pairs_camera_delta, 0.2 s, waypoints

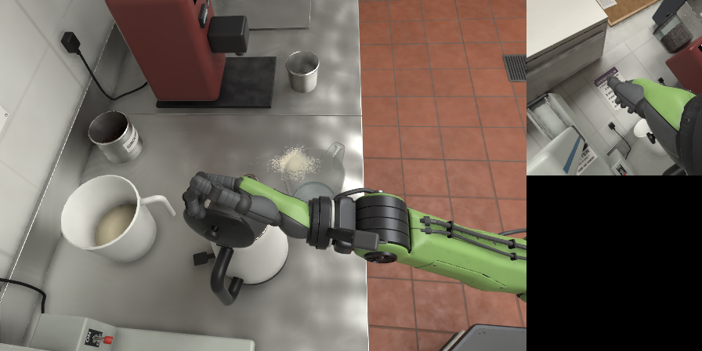R -79 77 472, -85 53 -3, -53 -83 19, 0, tips 64 96 79, 23 80 105, 5 84 111, -13 78 106. Camera 1706, -11 -49 -87

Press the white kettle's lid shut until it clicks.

position x=-8 y=+54 z=+10 rotation rx=+20.0 ry=+11.0 rz=-14.2 thumb thumb_x=+1 thumb_y=+0 thumb_z=+0 index index_x=+0 index_y=+0 index_z=+0 middle middle_x=+0 middle_y=+0 middle_z=+0 ring ring_x=+0 ring_y=+1 ring_z=-1
